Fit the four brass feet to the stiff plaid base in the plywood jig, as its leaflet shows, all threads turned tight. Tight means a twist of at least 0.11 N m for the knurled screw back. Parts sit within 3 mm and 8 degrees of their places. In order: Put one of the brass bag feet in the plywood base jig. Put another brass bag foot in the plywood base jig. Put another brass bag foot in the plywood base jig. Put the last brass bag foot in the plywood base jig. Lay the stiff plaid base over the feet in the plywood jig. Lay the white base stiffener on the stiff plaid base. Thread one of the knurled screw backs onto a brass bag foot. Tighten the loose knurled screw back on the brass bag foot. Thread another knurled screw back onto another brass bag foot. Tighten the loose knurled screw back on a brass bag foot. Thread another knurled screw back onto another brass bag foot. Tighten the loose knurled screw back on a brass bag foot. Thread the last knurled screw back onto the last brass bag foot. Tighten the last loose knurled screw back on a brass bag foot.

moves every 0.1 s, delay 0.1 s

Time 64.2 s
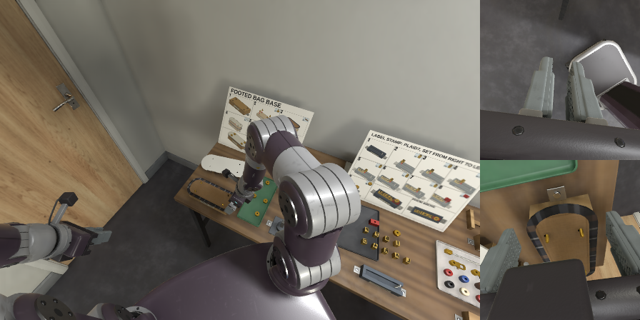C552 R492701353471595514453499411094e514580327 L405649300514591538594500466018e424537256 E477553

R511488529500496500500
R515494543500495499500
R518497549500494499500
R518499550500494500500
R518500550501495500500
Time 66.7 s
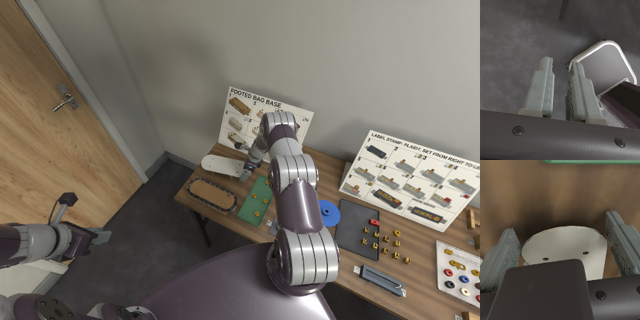C552 R504717399470595508473500404094e524604357 L405649300514591538594500466018e425537256 E477553

hold
hold
hold
R500499499500500500460
R500499499500500500460
R500499499500500500460
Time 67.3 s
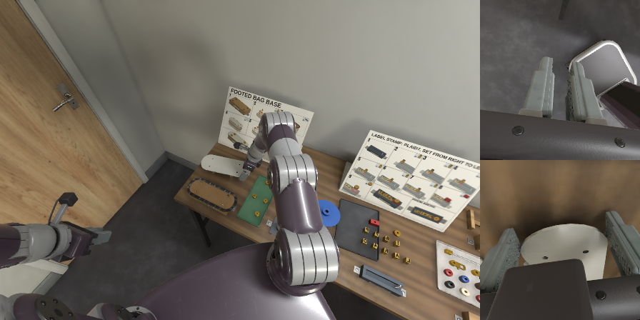C553 R504717399470595508473500404093e523604357 L405649300514591538594500466018e424537256 E477553

R500499499500500500490
R500499499500500500490
R500499499500500500490
R500497499
R500492499
R499481497
R498468493500502500500
R495465483500504500500
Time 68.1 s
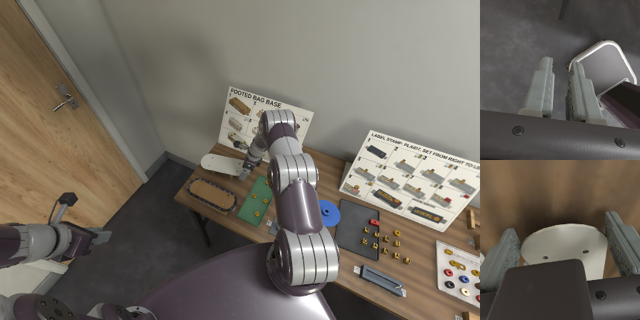C553 R503711399471595509473500404093e523596355 L405649300514592538594500466018e424537255 E477553

R491473469500505501500
R487484458500506501500
R486493453499506500500
R486498451499505500500
R487499451499505500500
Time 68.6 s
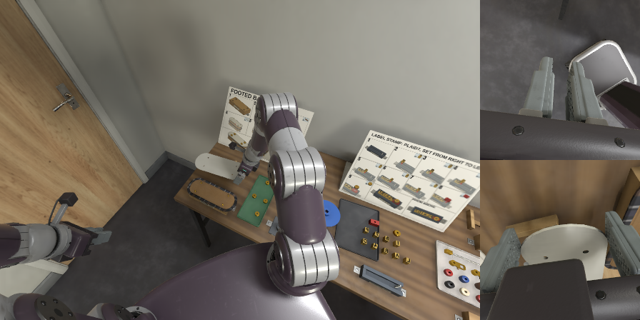C552 R497702381472595512462501407093e517582346 L405649300514592538594500466018e424537256 E477553

R487500451499505500500
R487501451499505500500
R488505456500505501500
R491510466500503501500
R495512479499502500500
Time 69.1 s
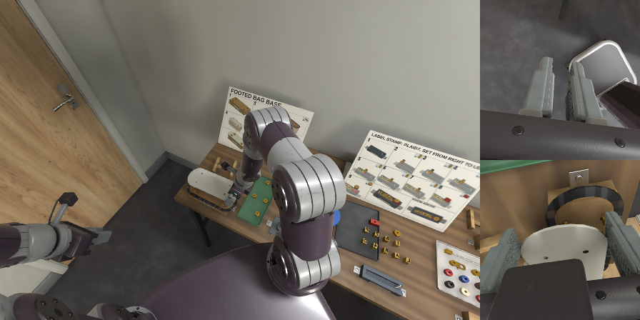C552 R490703357473595515454501411093e512583328 L405649300514591538594500466018e425537256 E477553

R498510491
R500506498500500501500
R500502500
hold
hold
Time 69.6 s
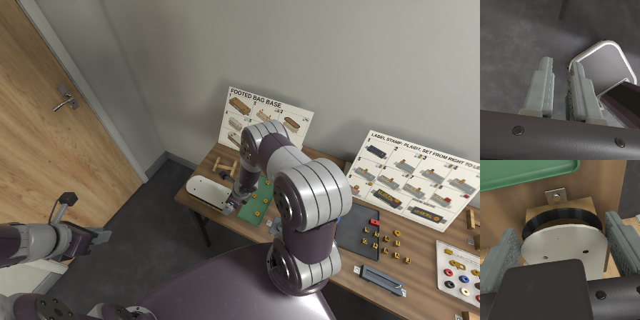C552 R489708353473595514453500412093e511586327 L405649300514591538594500466018e424537256 E477553

hold
hold
R501501500
R501502500
R501503499
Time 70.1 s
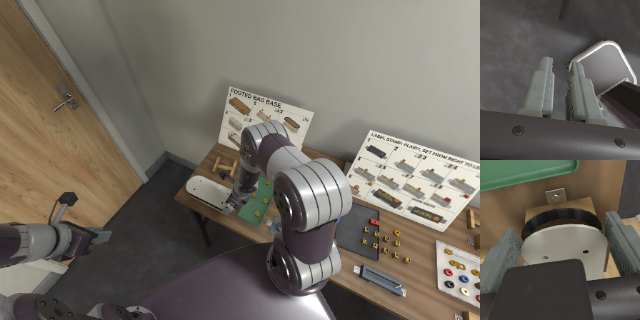C552 R489708353473595514453500412093e511586327 L405649300514591538594500466018e424537256 E477553

R501504499500500499500
R501504499
R500503499
R500502499500500500500
hold
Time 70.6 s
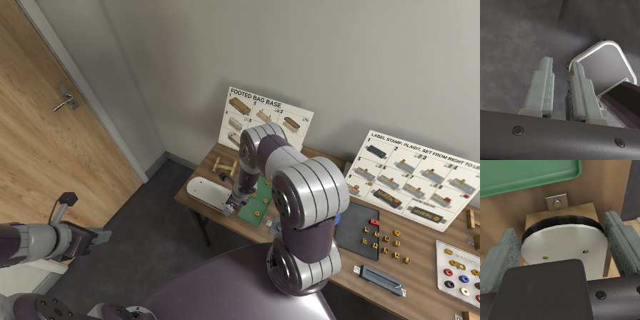C552 R489710353474595514453500412093e511588327 L405649300514591538594500466018e424537256 E477553

hold
R501501499499500500510
hold
R500500499500500500500
hold
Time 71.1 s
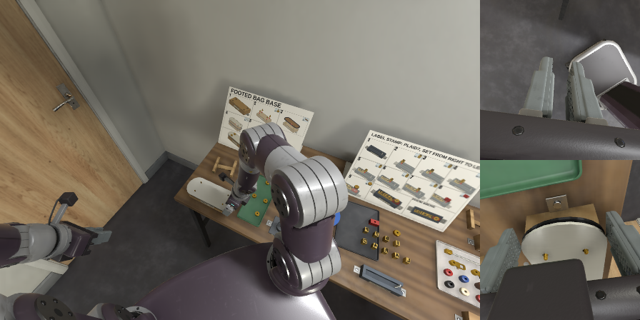C552 R489710353474596514453500412094e511588328 L405649300514591538594500466018e424537256 E477553

hold
R502499498
R505499497
R507497496
R508493495
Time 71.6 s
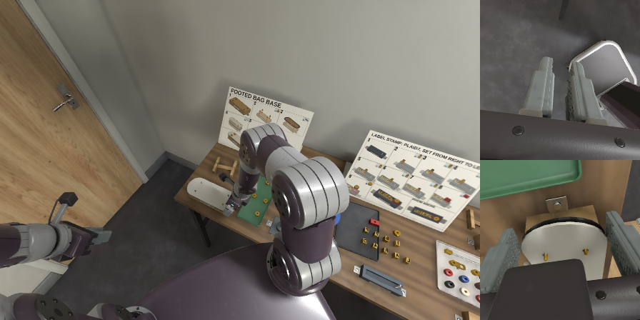C552 R490710353474596514453500412094e512588327 L405649300514591538594500466018e425537256 E477553

R505483497
R501476499
R499477500
R499484500
R500492500
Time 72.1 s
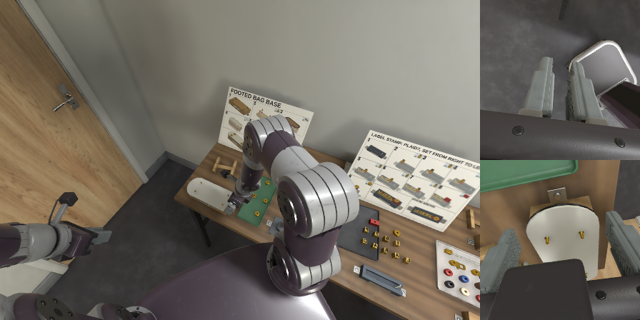C552 R492701352474596514453500412094e513579326 L405649300514591538594500466018e424537256 E477553

R500497500
hold
hold
R503500500500490498460
R507500502500479495460
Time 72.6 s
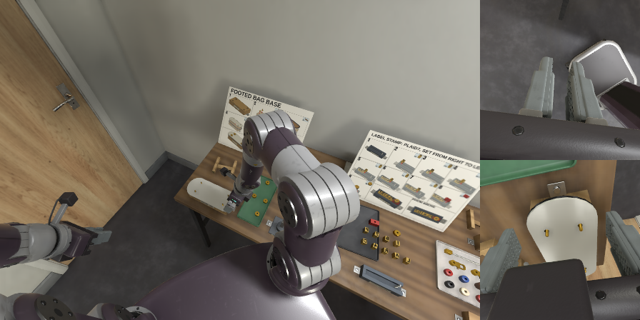C552 R491700352474596513455500411092e512578327 L405649300514591538594500466018e424537256 E477553

R510500504500468493460
R512501506500460493475
R514501506500456493500
R515501506500455494500
R514501506500455496500
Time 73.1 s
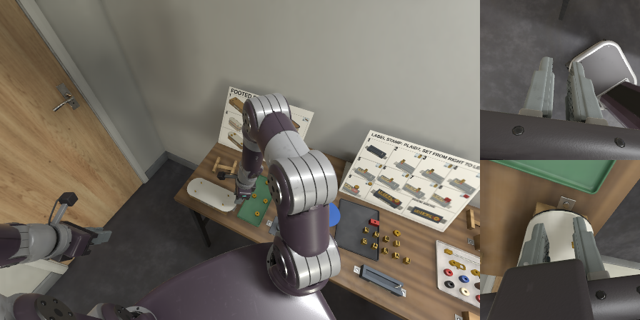C552 R497700355483598498521502402029e512576341 L405649300514591538594500466018e425537256 E477553

R514501506500455497500
R514501506501455498500
R515501506502455499500
R515500507502455499500
R514500507502455500500
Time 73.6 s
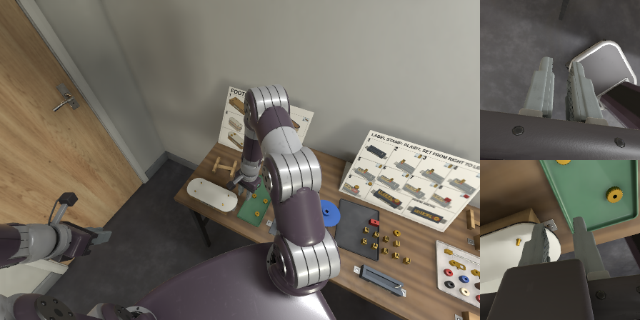C552 R505701358492599489588501452029e513577347 L405649300514591538594500466018e425537256 E477553

R514501507502454501500
R514502506503455501500
R514503506504455501500
R513504506505455502500
R510507505505457502500
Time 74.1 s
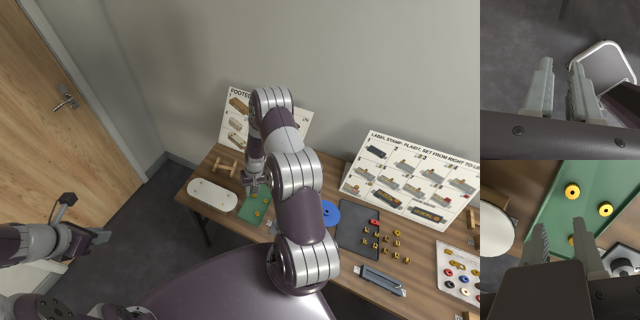C552 R512703362500600491594503535029e516579348 L405649300514591538594500466018e424537256 E477553

R507509504506461502500
R503508501505470501500
R501505499504480500500
R500502499502490500500
hold
